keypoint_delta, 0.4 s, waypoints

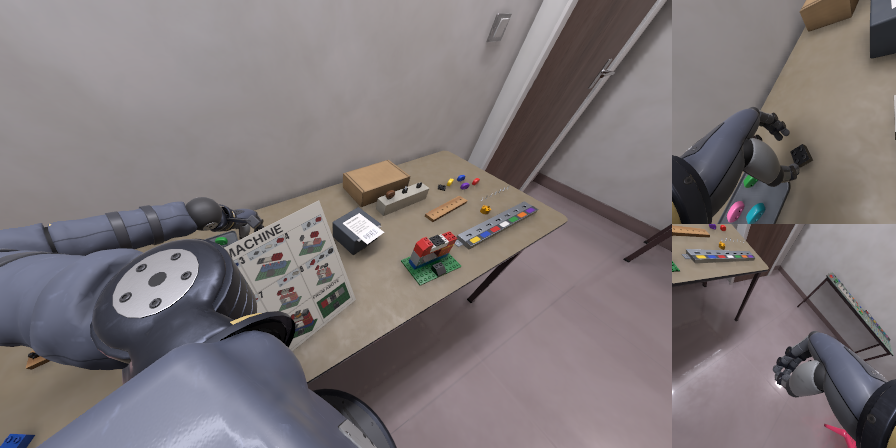R 500 333 -99, 0 100 0, 72 0 70, 0, tips 16 42 123, 24 51 125, 6 49 125, -10 41 60, -22 40 55. L -256 531 456, 0 100 -1, -17 0 -98, 47, tips 15 -16 125, 23 -78 125, 7 -78 126, -10 -40 66, -21 -39 59. Base. Head 46 46. Camera 599, 0 72 70, 100 0 0

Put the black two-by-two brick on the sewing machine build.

R500500501500501500500501500t500502500i500499499m500500500r500500499l500500500 L500506500500499505499499496t500499501i500500500m500500500r500500500l499500500 B500500500 E500500
